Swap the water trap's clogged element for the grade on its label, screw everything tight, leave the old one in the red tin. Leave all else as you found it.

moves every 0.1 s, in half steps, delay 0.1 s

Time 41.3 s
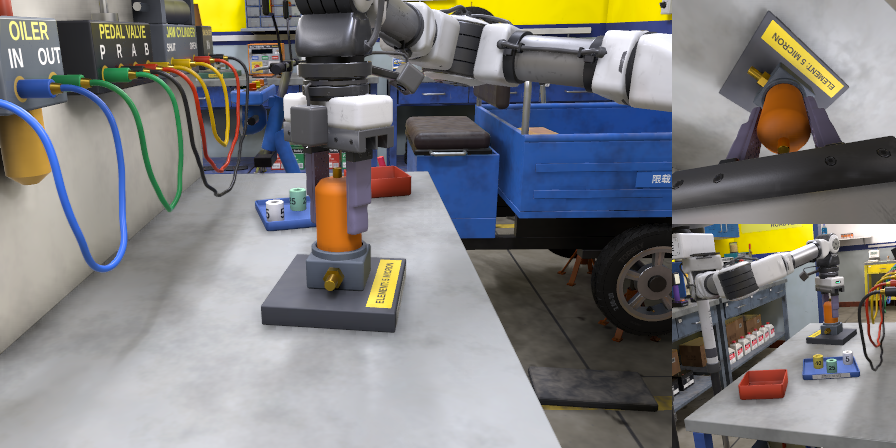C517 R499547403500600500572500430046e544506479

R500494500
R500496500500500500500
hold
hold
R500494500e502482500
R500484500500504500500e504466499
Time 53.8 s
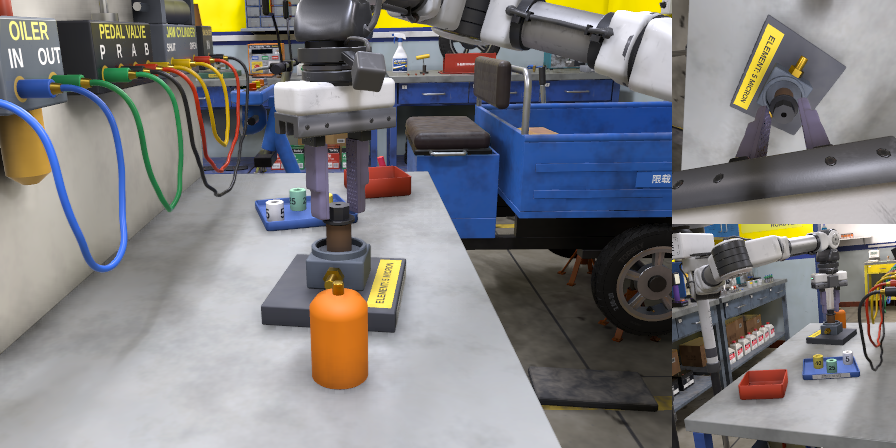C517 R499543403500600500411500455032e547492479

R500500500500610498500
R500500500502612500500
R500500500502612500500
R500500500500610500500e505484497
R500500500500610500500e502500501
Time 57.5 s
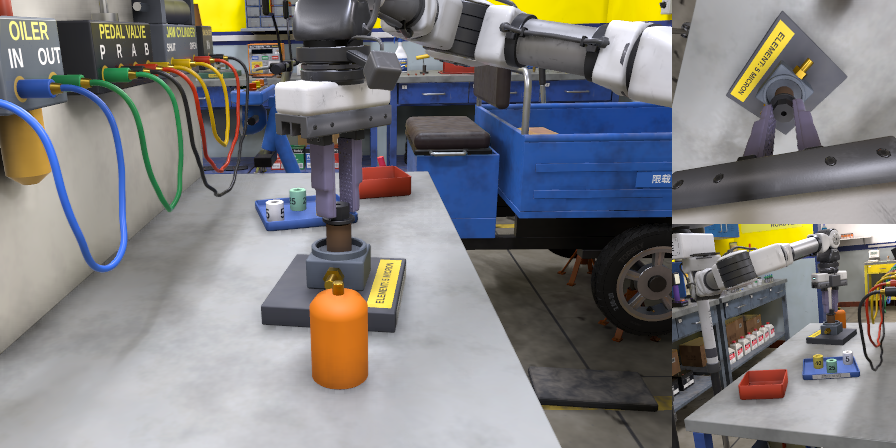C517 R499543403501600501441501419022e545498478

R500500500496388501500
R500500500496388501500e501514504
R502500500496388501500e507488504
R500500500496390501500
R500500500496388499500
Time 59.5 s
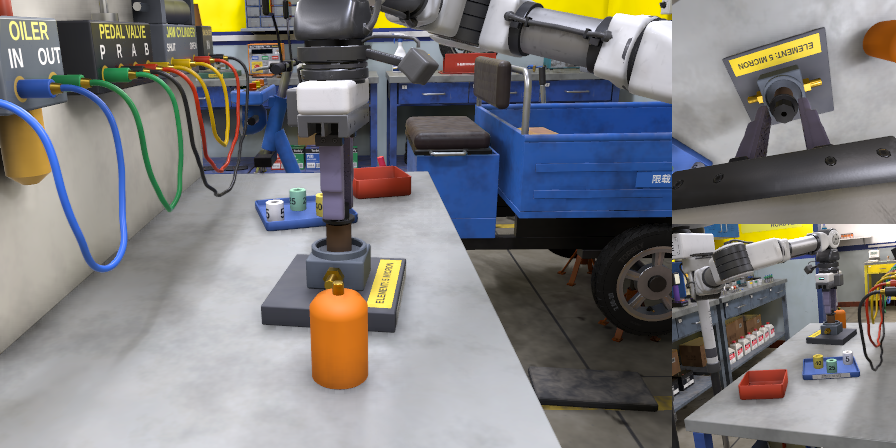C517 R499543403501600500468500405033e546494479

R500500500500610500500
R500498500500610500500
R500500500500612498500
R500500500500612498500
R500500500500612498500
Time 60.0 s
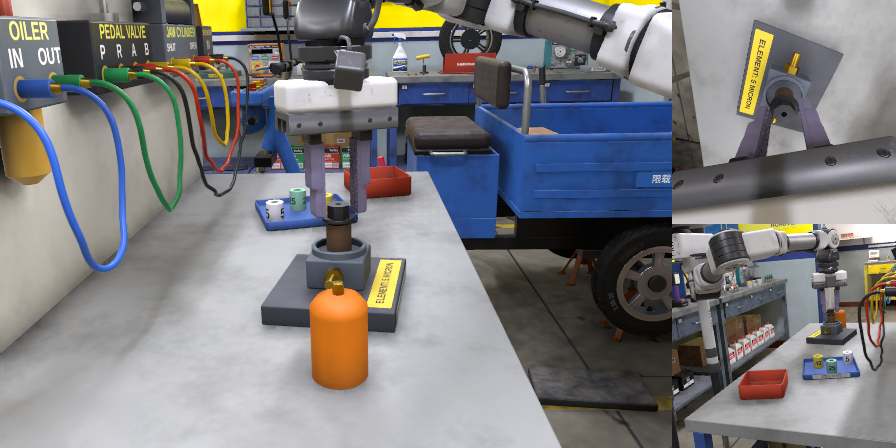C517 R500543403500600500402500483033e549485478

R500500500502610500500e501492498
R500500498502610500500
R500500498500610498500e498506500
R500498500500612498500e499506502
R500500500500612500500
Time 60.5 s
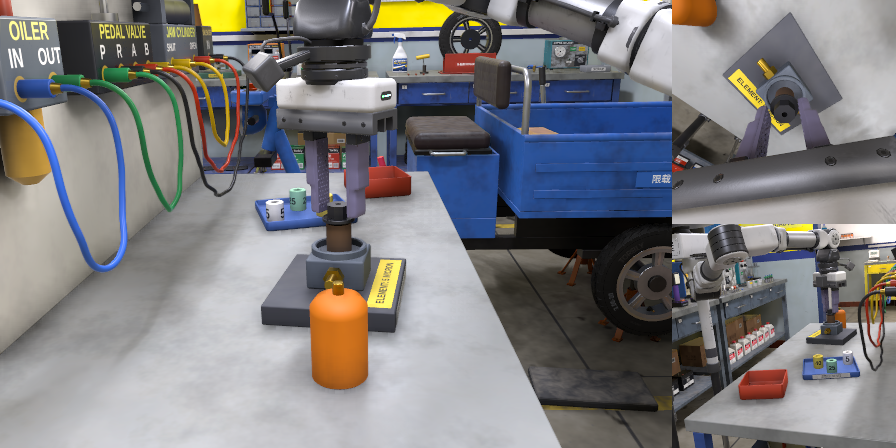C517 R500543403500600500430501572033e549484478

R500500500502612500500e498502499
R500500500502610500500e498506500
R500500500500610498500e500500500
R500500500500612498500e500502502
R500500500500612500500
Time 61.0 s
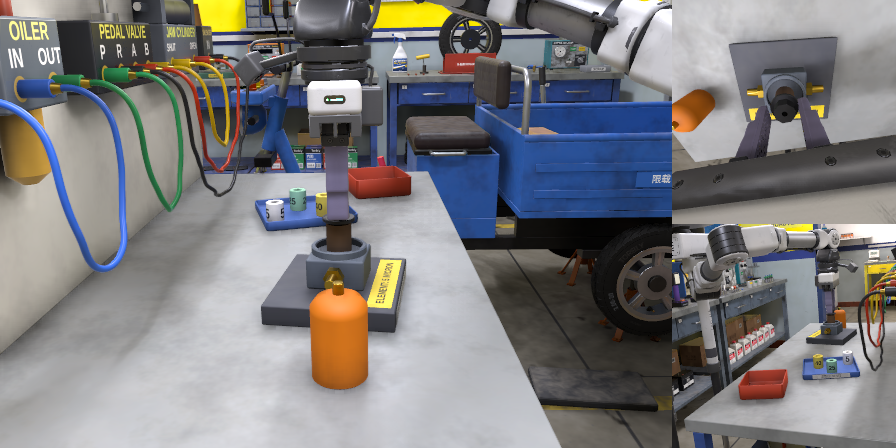C517 R499543403500600500511500599033e549483478

R500502500502612500500e500502500
R500500500501610498500e498504500
R500500500500610498500
R500498500500612500500e500502502
R500500500500606500476e499508502
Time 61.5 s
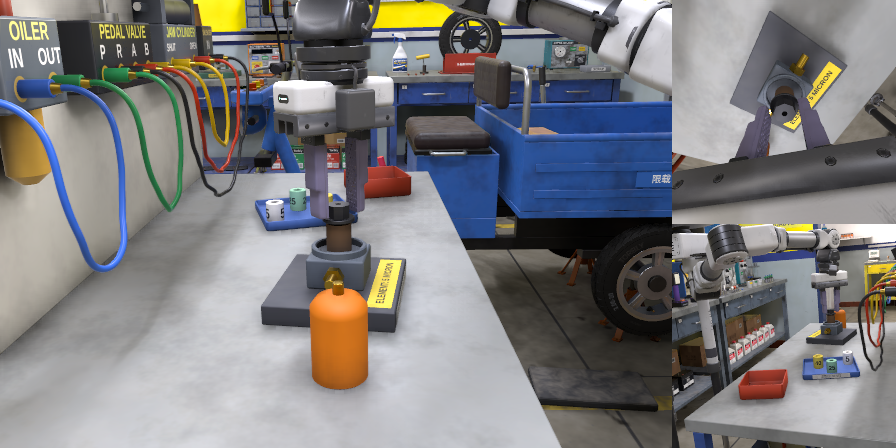C517 R499543403500600500589500546033e549482477

R500502500500570498500
R498500500500532498500
hold
R500500500
hold
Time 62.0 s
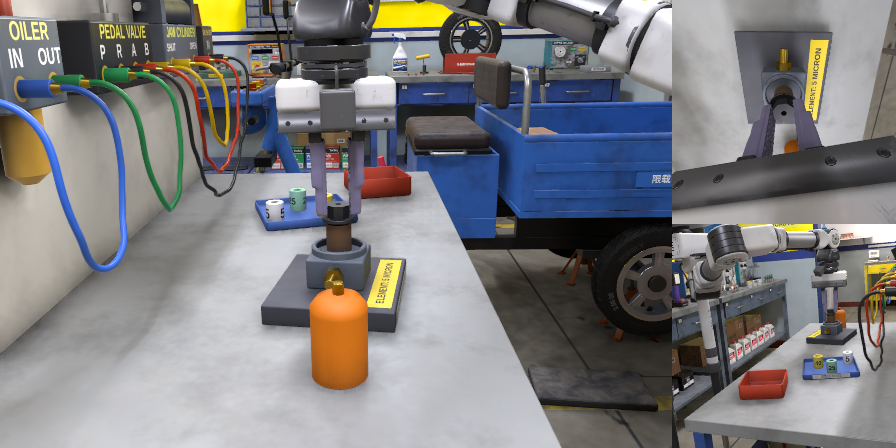C517 R499543403501600499600500506022e549483478

hold
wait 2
R500500500500456502500
R500500500500412502500
R500500500500390502500
R500500500499390502500
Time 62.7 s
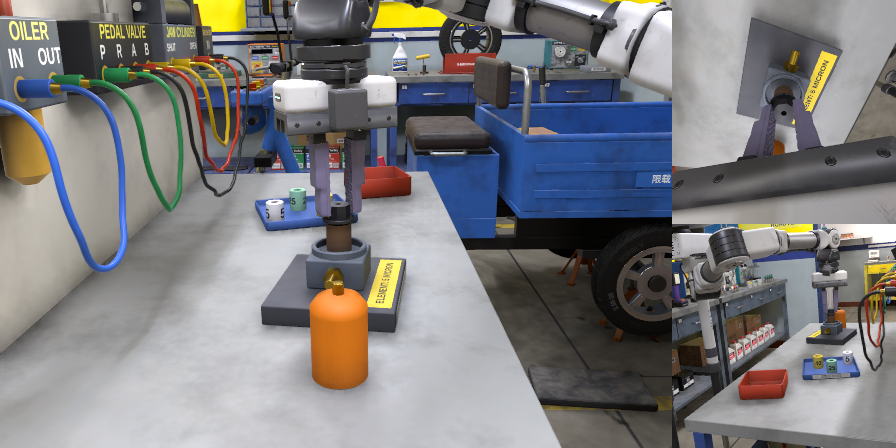C517 R500543403501600500590499543022e548485478

R500500500499388502500
R500500500499388502500e493536506
R498500500497388503500
R498500500497388503500
R498500500497388503500
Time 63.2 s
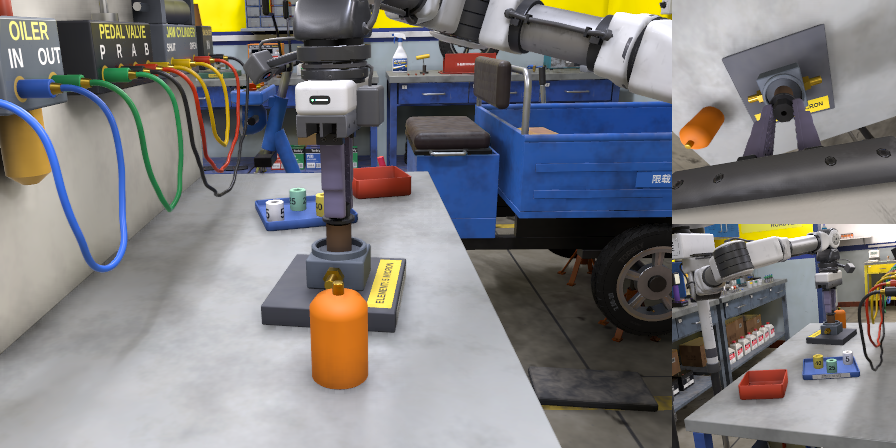C517 R500543403501600501514499599022e546493478

R500500500496388501500
R500500498498388500500
R500500498498388500500e498510500
R500500498498388500500e502496501
R500500498498388500500
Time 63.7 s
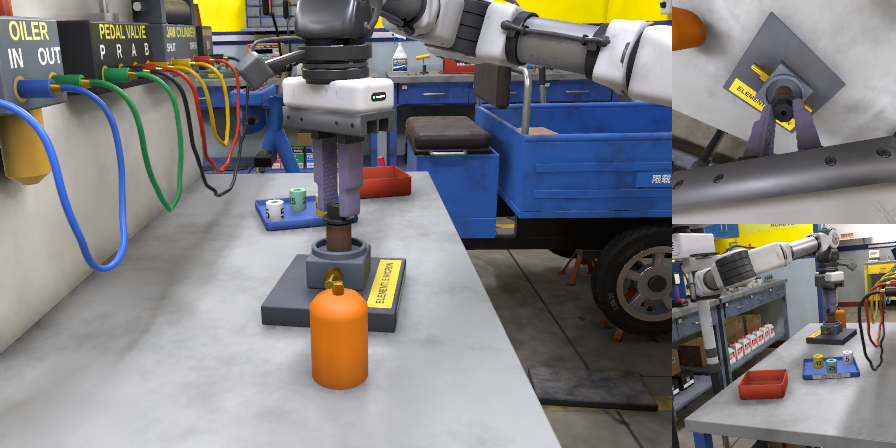C517 R500543403500600501426499567022e545498479

R500500498498388500500
R500500498498388500500e500504502
R500500498498388499500e505490505
R500500498498390499500
R500500498498390500500
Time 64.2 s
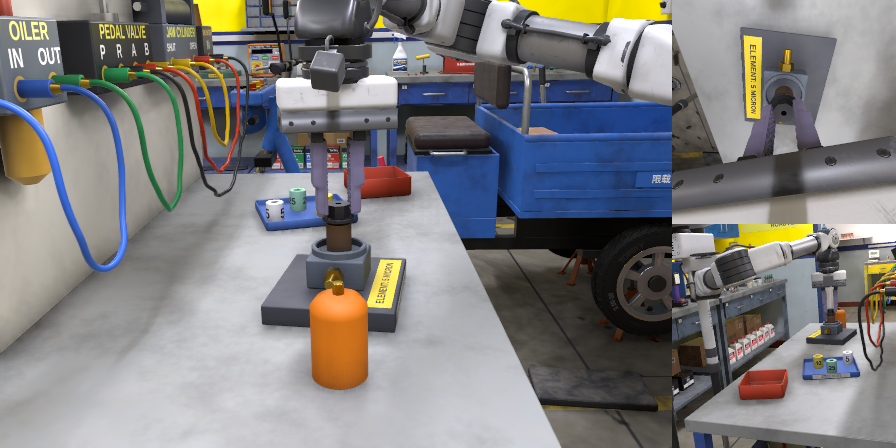C517 R499543403500600501403500475022e545498479

R500500498498388500500e500506502
R501500498498388500500e505490503
R501500498498388500500
R502500500498388500500
R502500500498388500500e500504500
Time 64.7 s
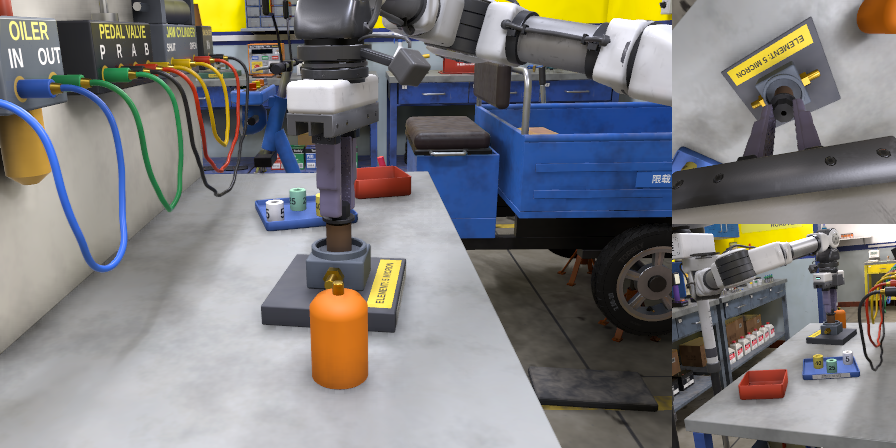C517 R499543403500600501466501406022e545498479

R502500500498388500500e505492503
R502500500498388499500
R502500500498388499500
R502500500498394500511
R502500500498432499500
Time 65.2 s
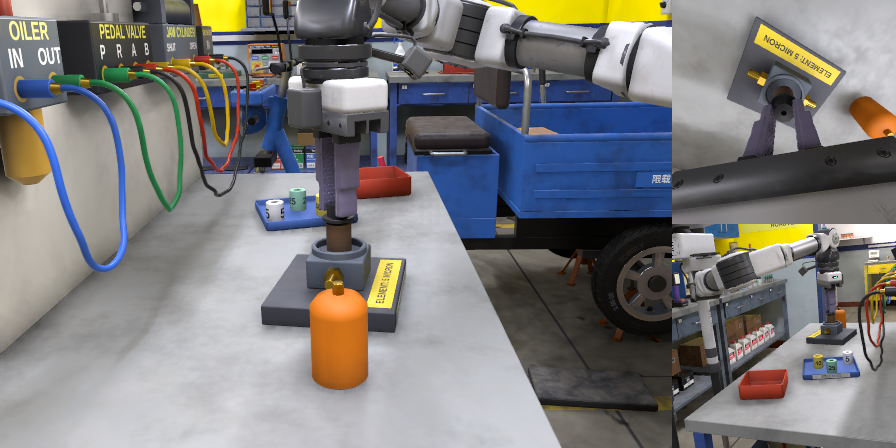C517 R499543403500600501559501420022e545500479

R500500500498472499500
hold
R500500500500508500500
R500500500500544500500
R500500500500584500500
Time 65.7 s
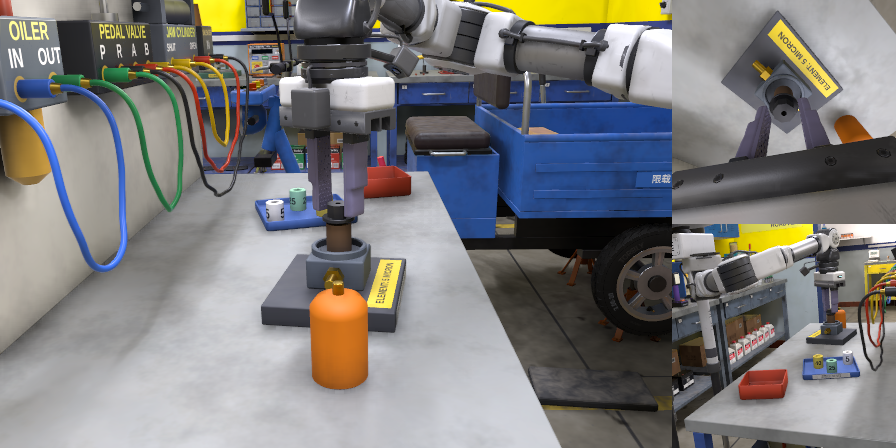C517 R499543403500600500567500426033e544501479

R500500500500606498500
R500500500501610498500
R500500500501612498500
R500500500500612500500
R500500500500612500500
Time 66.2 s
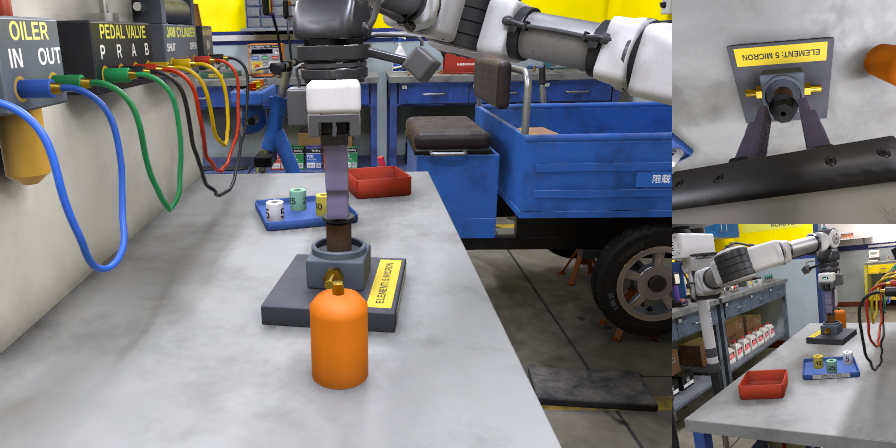C517 R499543403500600500478500402033e546495479

R500500500500610498500
R500500500500610498500
R500500500500612500500
R502500500500612500500
R500500500501612498500
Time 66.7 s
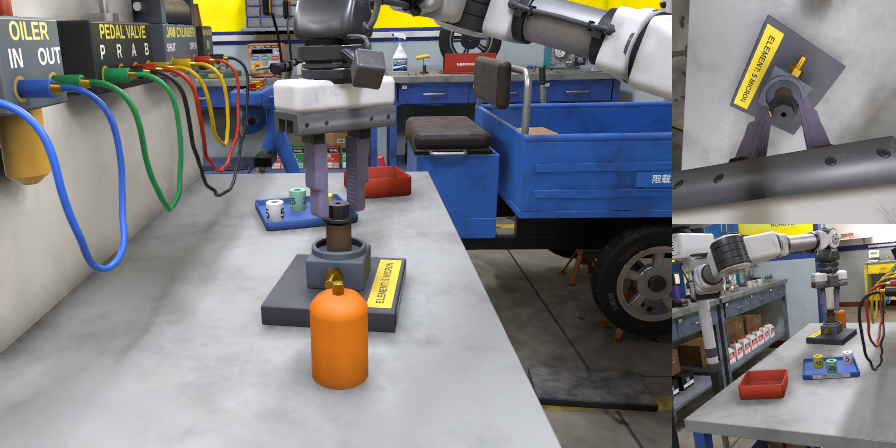C517 R499543403500600500411500455033e548489479

R500500500500610498500
R500500500500610500500e506484499
R500500500500612500500e502494500
R500500498500612498500e501492498
R500500500500610498500e498504499
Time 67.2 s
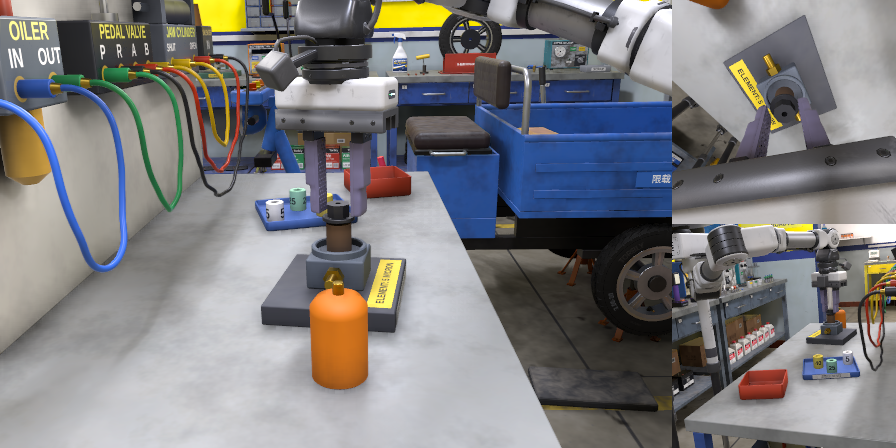C517 R499543403500600500413500549033e549483478

R500498500501610498500
R500500500502612500500e498504500
R500500500502612500500e498506500
R500500500500610500500
R500500500500610498500e500502502
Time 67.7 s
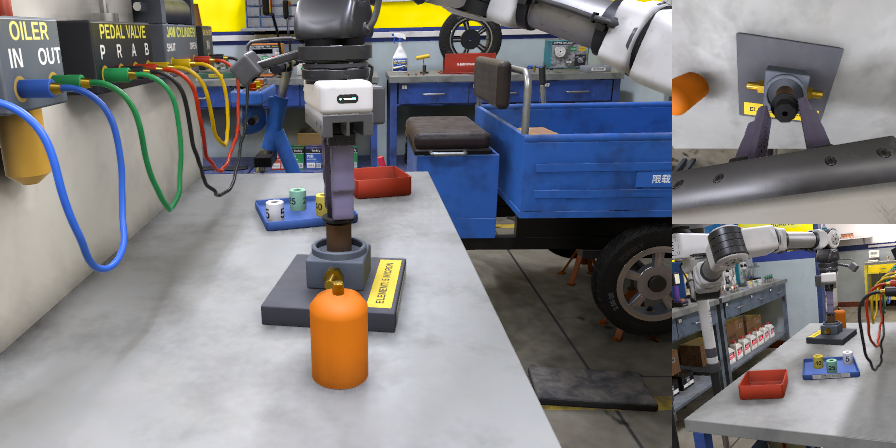C517 R499543403500600500492500600033e549483478

R500500500500612498500e500502502
R500500500500612498500e500500500
R500500500502612500500e500502502
R500500500502610500500
R500500500501610498500e501490498
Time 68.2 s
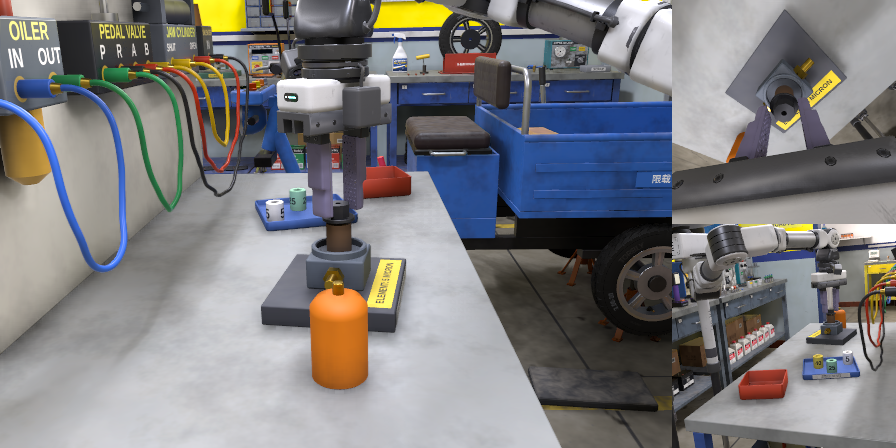C517 R500543403500600500578500563033e549483478

R500498500500604498476e498504500
R500500500500570500500
R500502500500532500500
R500500500
R500500500500502500500
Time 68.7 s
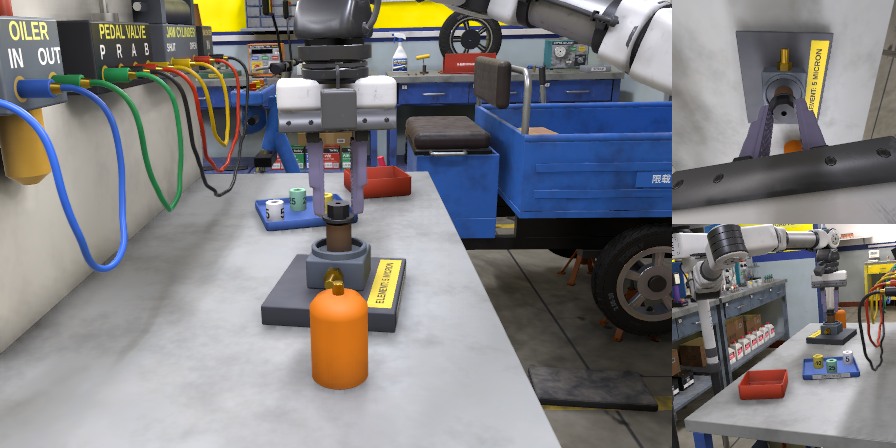C517 R499543403500600500600500506022e549482478

hold
hold
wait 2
R500500500500456500500e495522505
R500500500500412500500
R500500500500390502500
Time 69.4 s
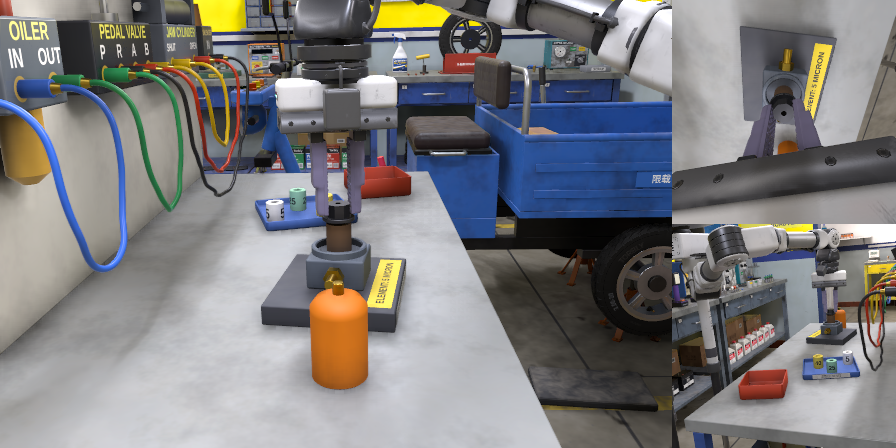C517 R500543403500600500597500525022e549484478

R500500500499390502500
R500500500499388502500
R498500500500388500500
R500500500500388502500
R500500500499390502500
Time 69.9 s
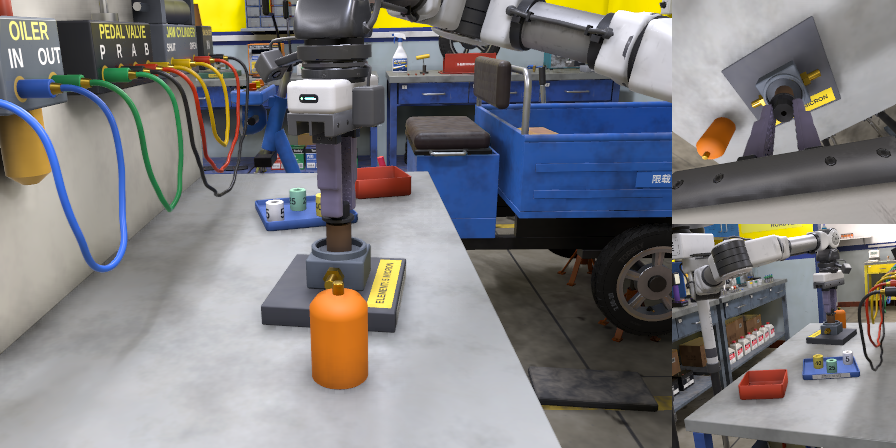C517 R500543403501600500533500594022e547492479

R500500500499388502500e492536502
R498500500500388500500
R498500500500388500500
R500500498499388502500e502492500
R500500498499388502500
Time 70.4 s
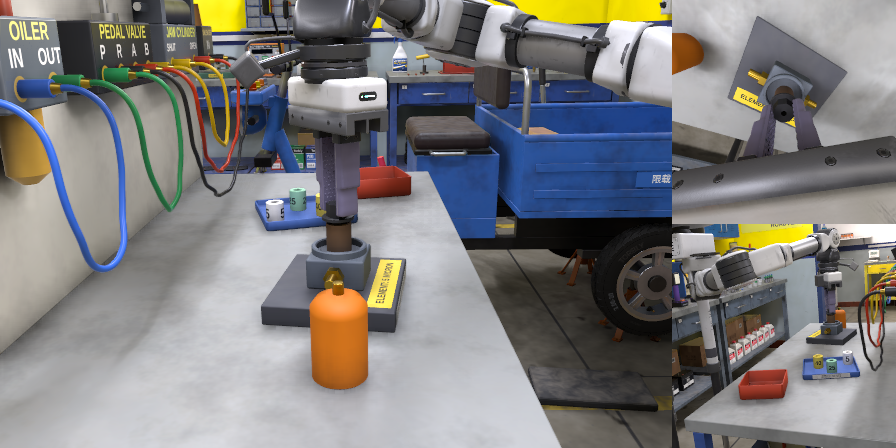C517 R500543403501600500432500574022e545499479

R500500498499390502500
R500500498498390500500
R500500498498388500500e505488503
R500500498499388502500
R500500498499388502500
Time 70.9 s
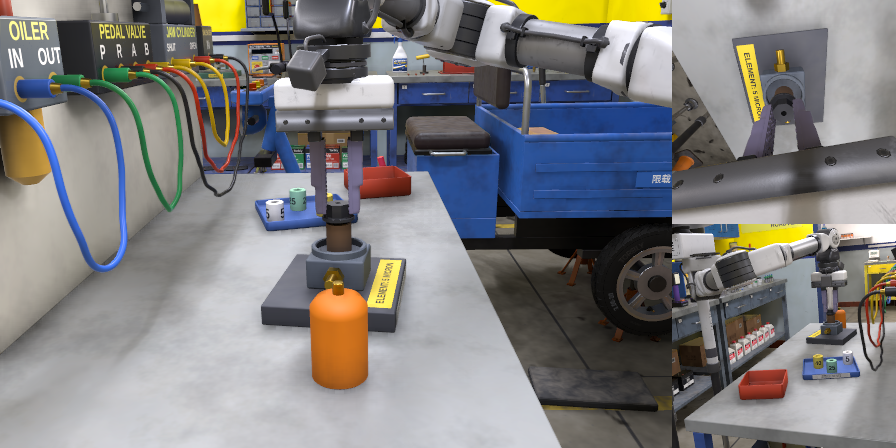C517 R499543403500600500401500485022e545498479

R500500498500388500500e498506500
R501500498500388500500e501484498
R501498498500388500500
R502498500498388500500
R502498500498388500500e498512500
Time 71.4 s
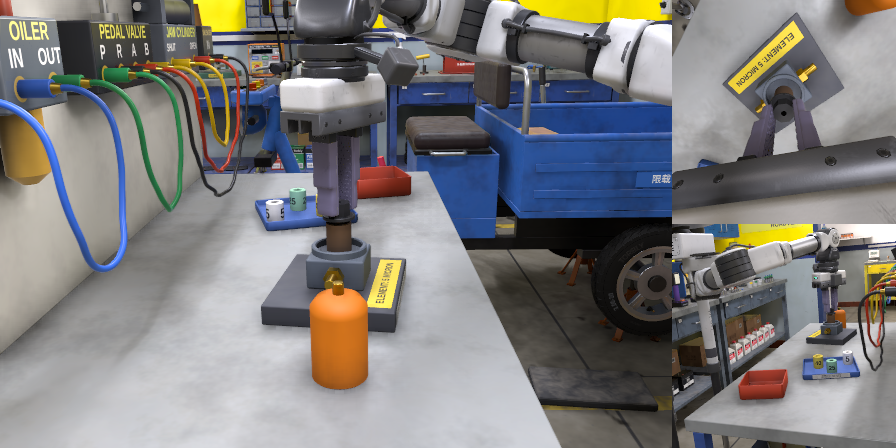C517 R499542403500600500457500409022e545499479

R502498500498388500500e504486501
R502498500500388500500
R500498500500388500500
R500500500500388500500
R500500500500396500500
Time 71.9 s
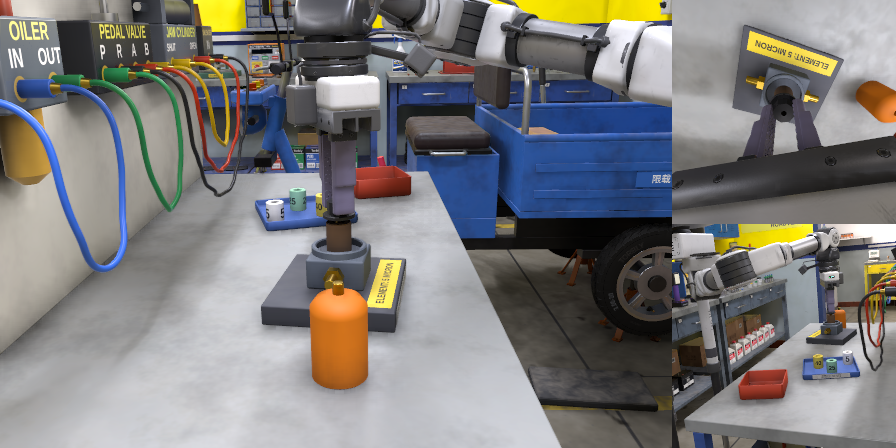C517 R499542403500600500552500415022e544500479

R500498500500432502500
R500494500
R500494500500496500500
R500498500
hold
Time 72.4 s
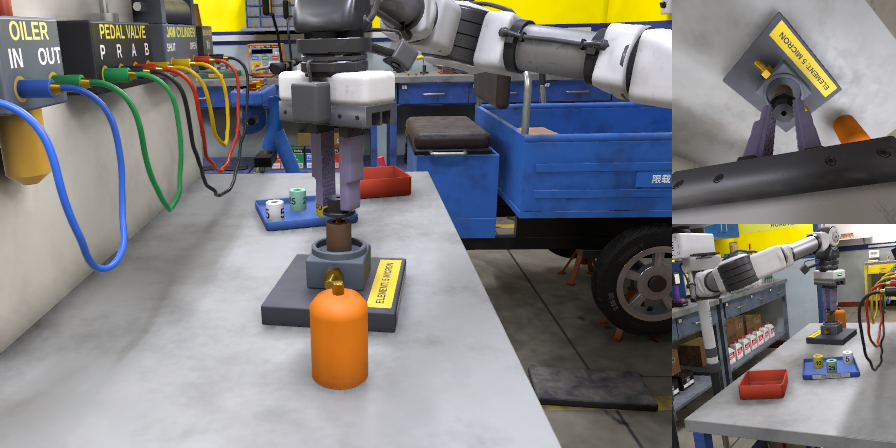C517 R499541403500600500575500434022e544501478

hold
R500494500
R500488502500502500500
R504480516500516500500
R506478533500534500500
R511486561500552500500e554464540
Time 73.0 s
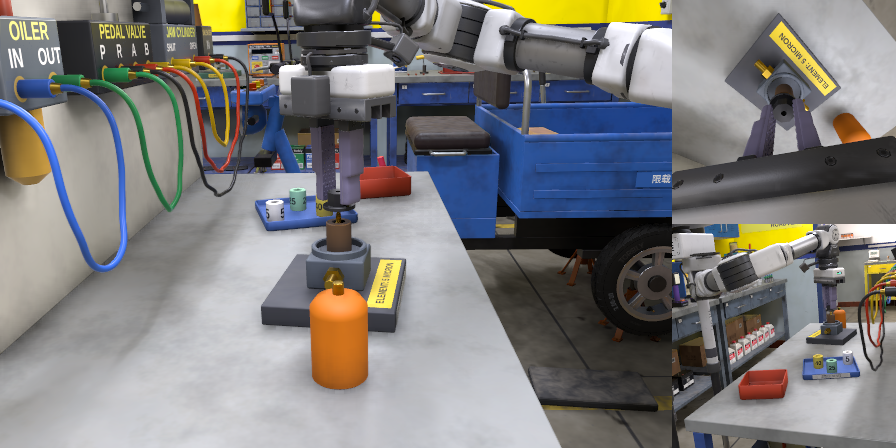C517 R500539404500600500572500431022e545500479

R514500581500566500500e575456553
R519520598500574498500e587472558
R520538602500574498500
R519560598500574498500
R515572585500574500500
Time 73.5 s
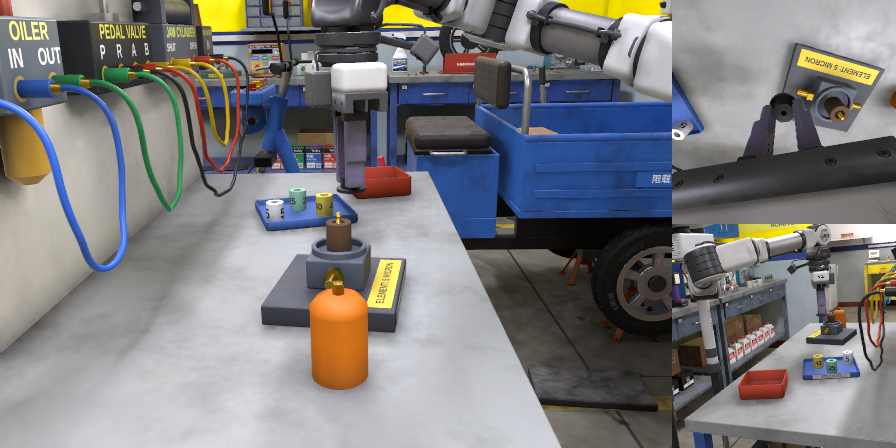C517 R504541424500600500524499403022e563494491

R512580563502574500500
R506578540502572500500
R503564520502562500500
R500546508500546500500
R500528502500526500500
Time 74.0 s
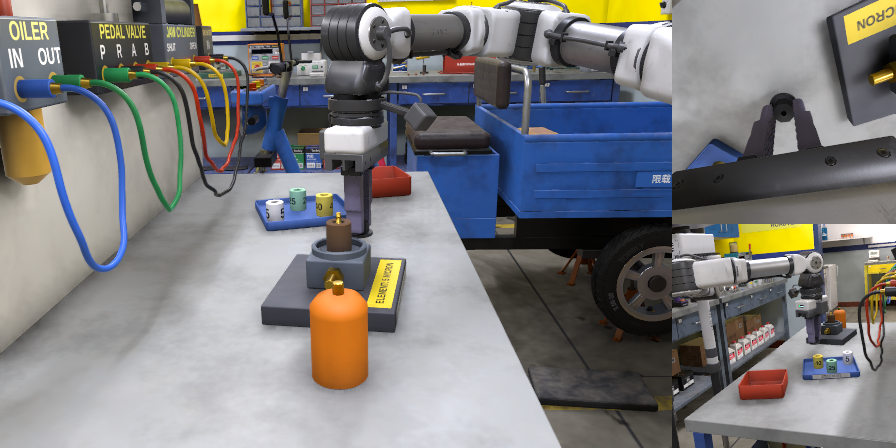C517 R507561439500600500458500409022e574502498

R500516500
R500510500
R500508500
hold
R500504500
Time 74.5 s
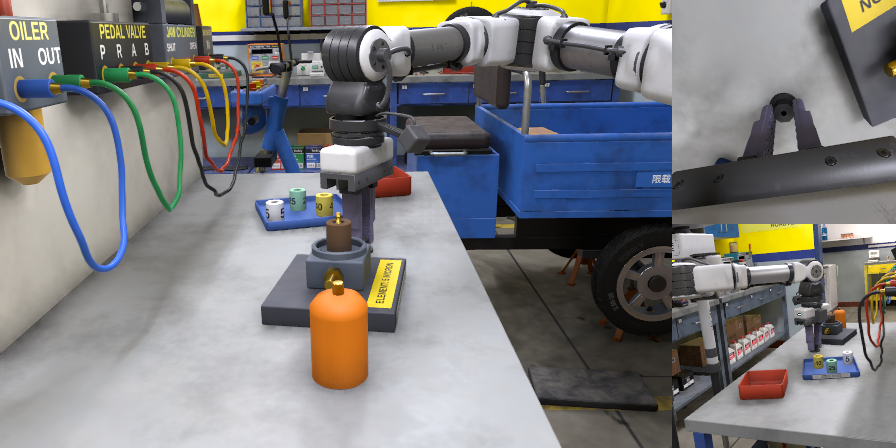C517 R507565439500600500452500412022e574503498

hold
hold
R500500500
hold
hold
hold
R500500500500500500513
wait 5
R500496500
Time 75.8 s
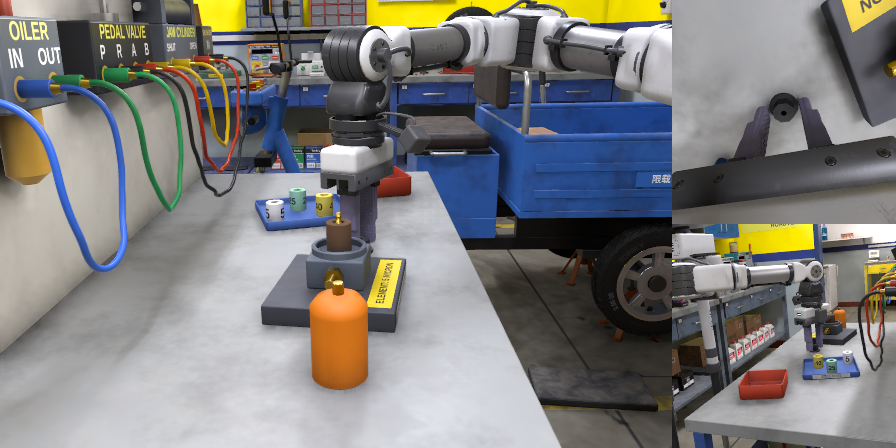C517 R507565439500600500452500412035e574503498

R500486500
R500470498500500500505
R499450494
R497432482
R493420463
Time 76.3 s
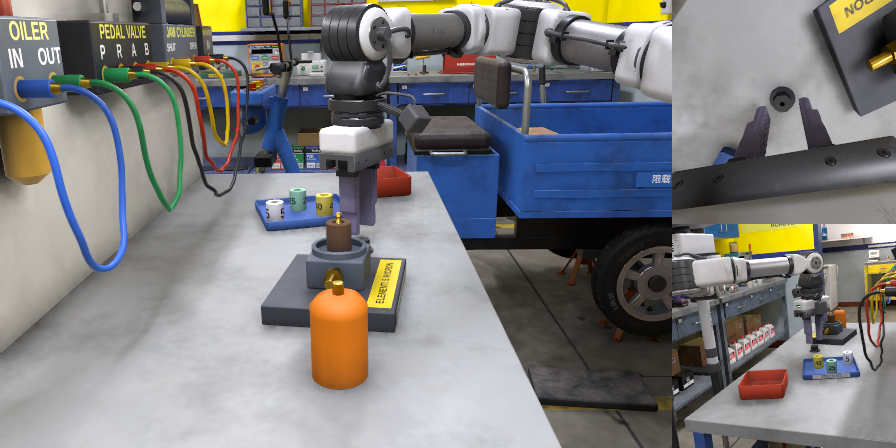C517 R506555438500600500452500412037e573498497

R489420439
R485430417
R484446403
R480464398
R481482402
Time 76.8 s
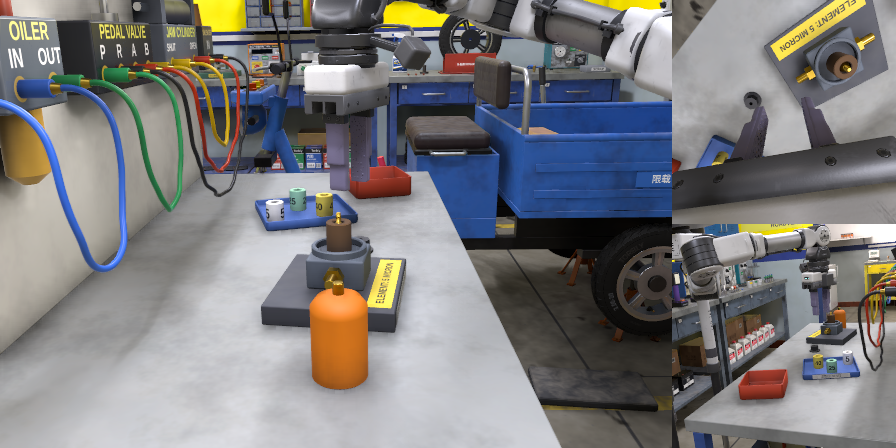C517 R503540420500600500452500412040e562489490

R485498415
R488510437
R493516463
R498516484
R501510496
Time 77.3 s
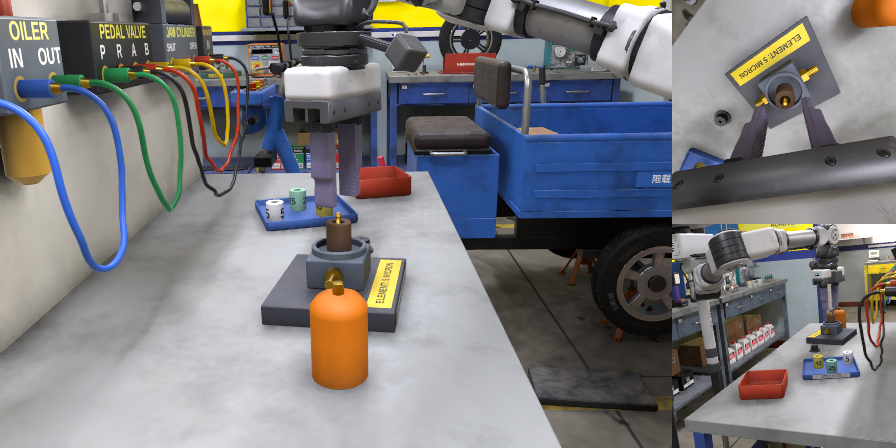C517 R499540403500600500452500412040e548487478

R500504500
hold
hold
R500508500
R500518502
R500530502
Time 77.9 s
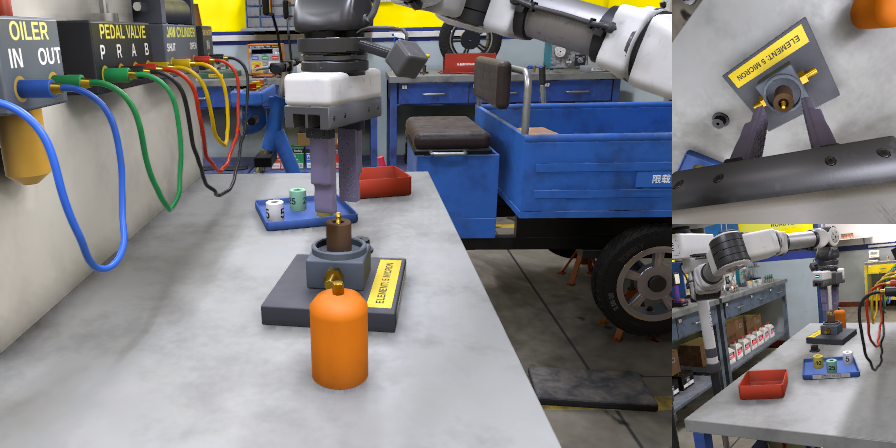C517 R499542403500600500452500412040e548487478

R498536500
R498532499
R500524500
hold
R500504500
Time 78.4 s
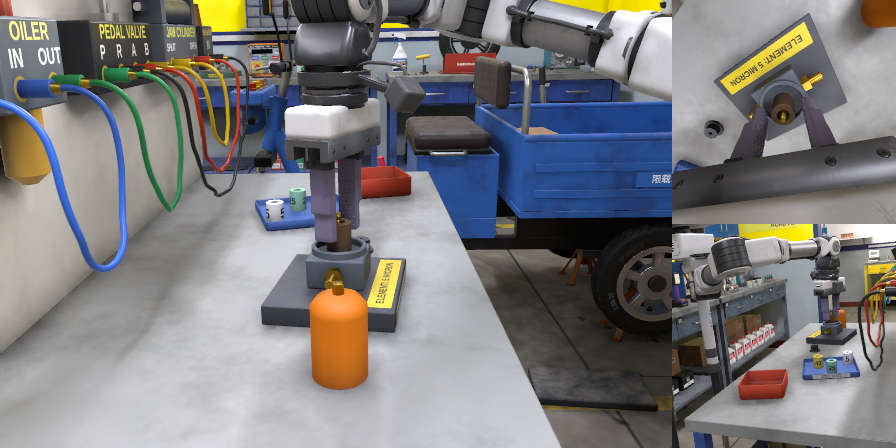C517 R499549403500600500452500412040e547491479

hold
R500502500500500500481
hold
hold
hold
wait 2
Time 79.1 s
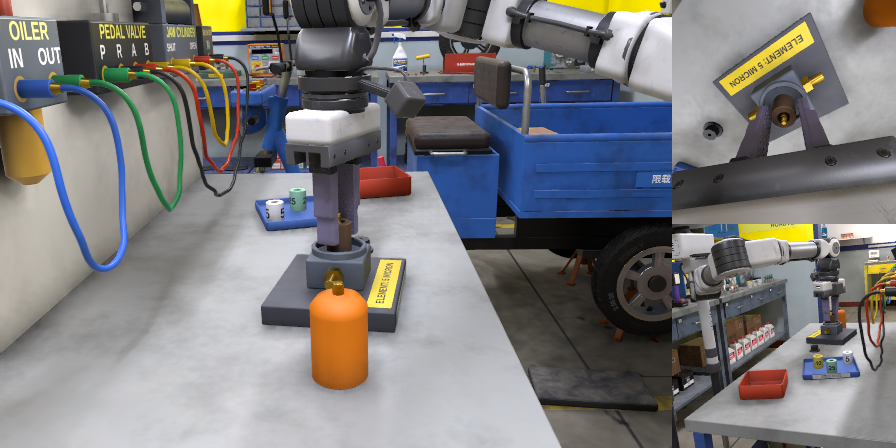C517 R499550403500600500452500412025e547491479

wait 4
R500488500
R500470500
R500444500
R500424502
R502426516
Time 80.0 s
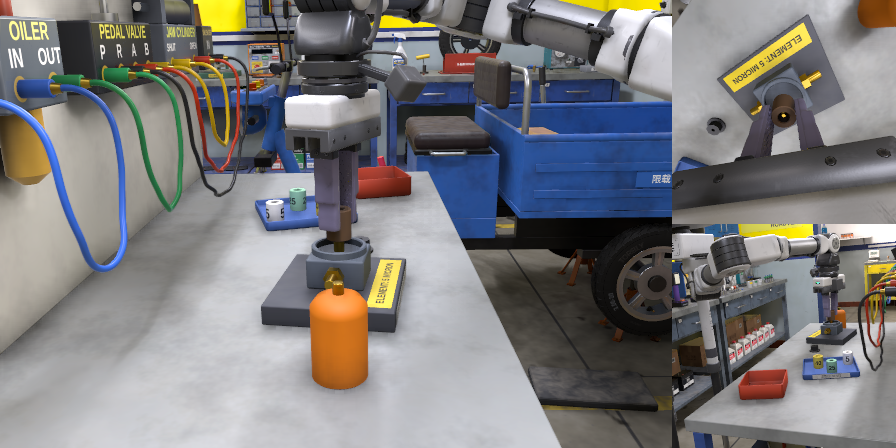C517 R499543403500600500452500412025e548487478

R505440536
R506464564
R510478588
R513488606
R513492616
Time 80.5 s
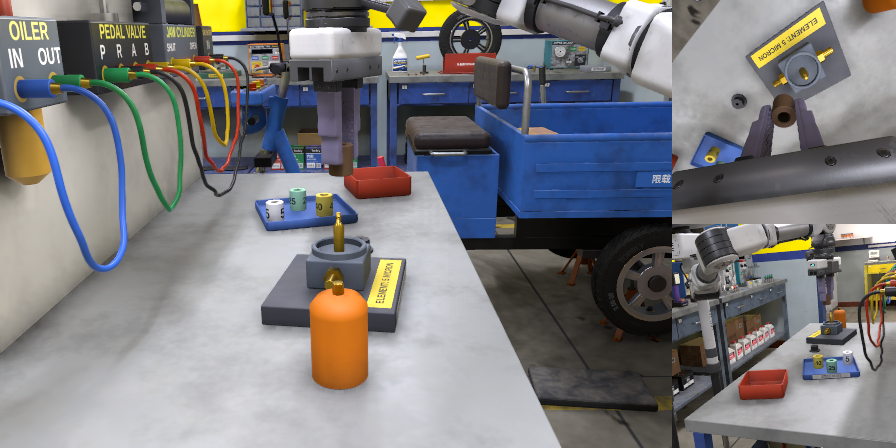C517 R501531417500600500452500412025e560485487

R512494621
R513496623
R512496621e575512536
R514496620e576504530
R514498618e577480520
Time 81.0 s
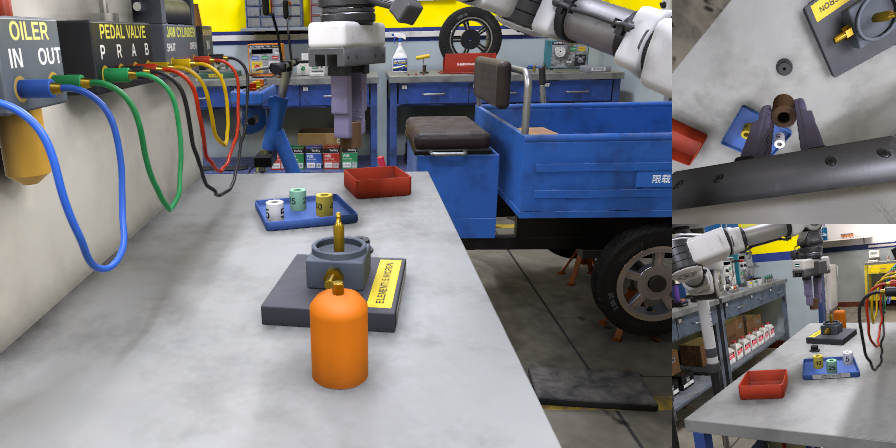C517 R505529448500600499452500412025e580489498

R512498621e570484515
R512500621e559500514
R514504620e549516514
R514512620e545520513
R512516619500500502500e538520511
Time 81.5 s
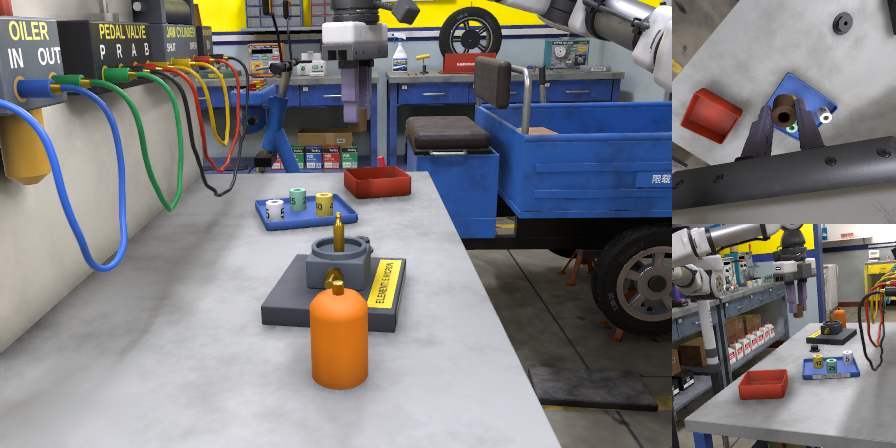C517 R509530479501600499452500412025e595490502

R512524619
R513532614
R511542609
R511552600
R508556579
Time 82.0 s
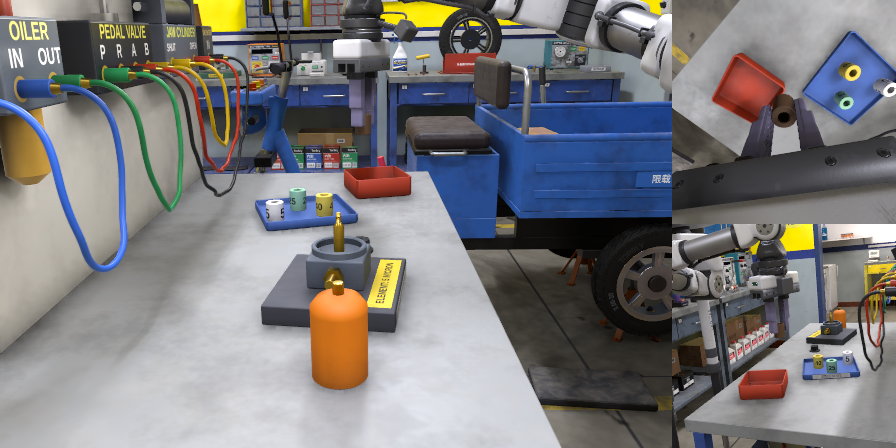C517 R512538508500600499452499412025e601497504

R505556552
R503544526
R501530512
R499514502
R500506500
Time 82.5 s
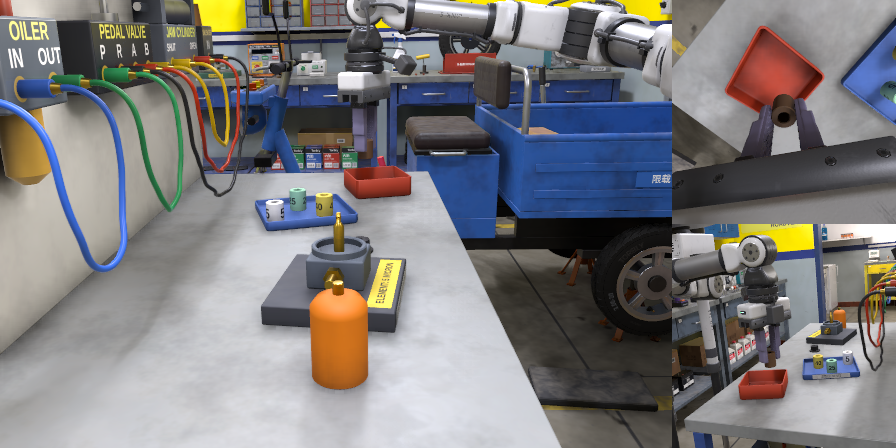C517 R513548518500600500452500412025e601501505

hold
hold
R510502499
R520506499
R526516497
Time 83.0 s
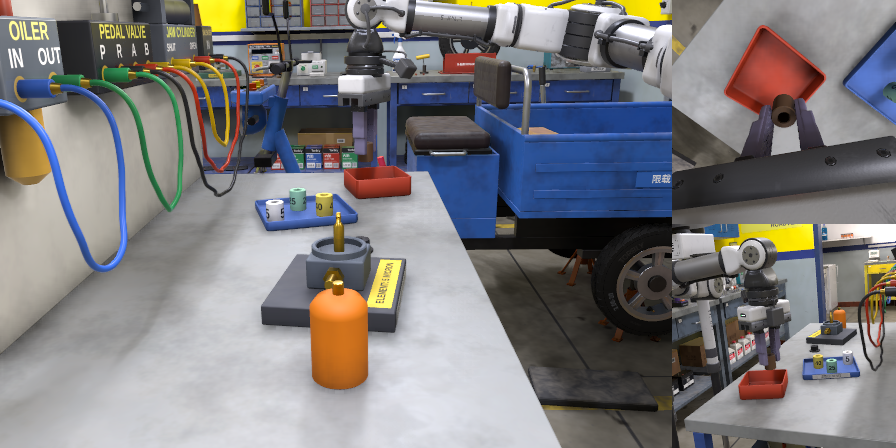C517 R514549518500600500452500412025e602502505

R524526498
R516538500
R506542500
R500540500
R500534500
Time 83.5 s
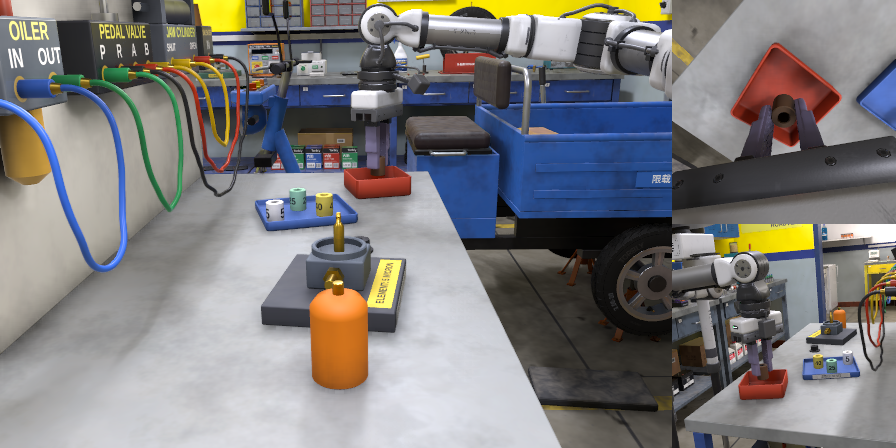C517 R519558518500600500452500412025e607507505

R500524500
R500516500
hold
hold
hold
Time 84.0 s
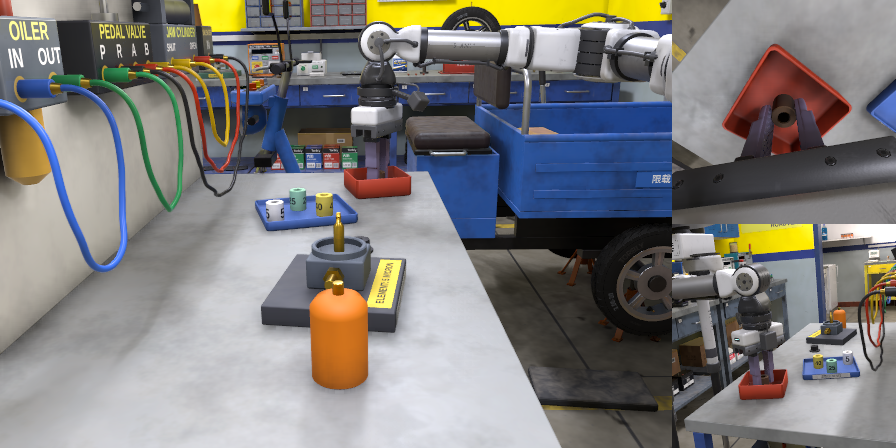C517 R519562518500600500452500412025e608508505

R500502500500500500511
hold
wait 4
R500496500
R500488500
R500474500
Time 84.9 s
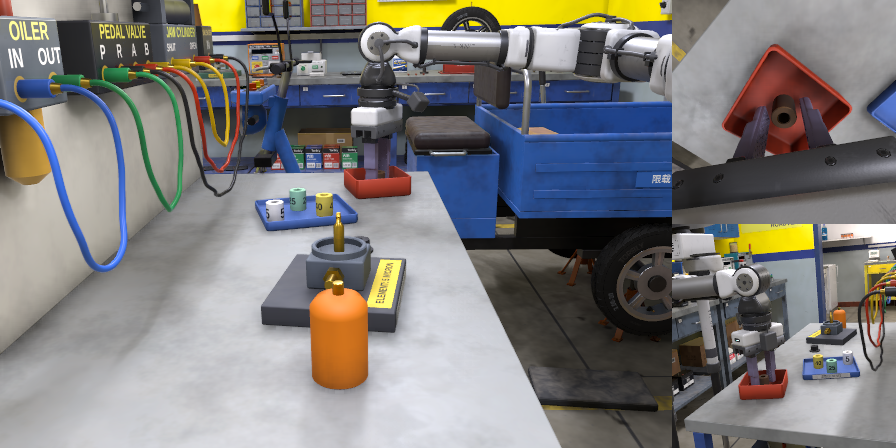C517 R519562518500600500452500412036e608508505

R500460500500498500500
R494450491500494500503
R482448480500492500500
R462452458500492500500
R442458434500492500500
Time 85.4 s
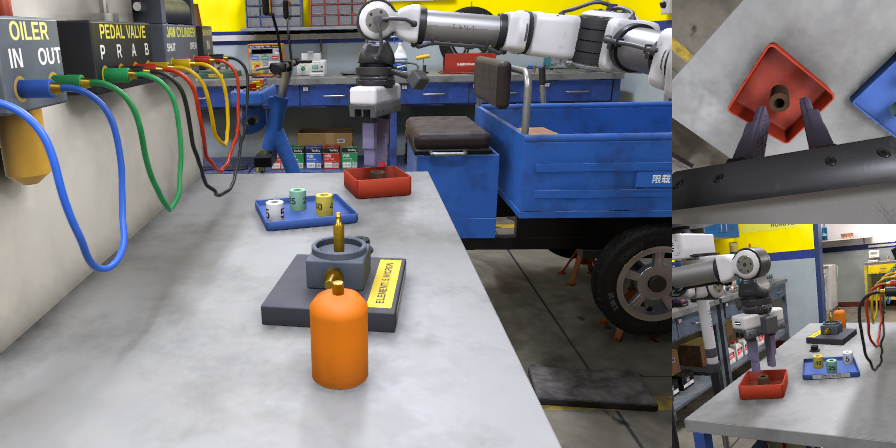C517 R517551515500600500455500411036e604502505

R427470415500490500500
R419480407500490500500
R416488404500492500500
R415494402500492500500
R415504402500490500500
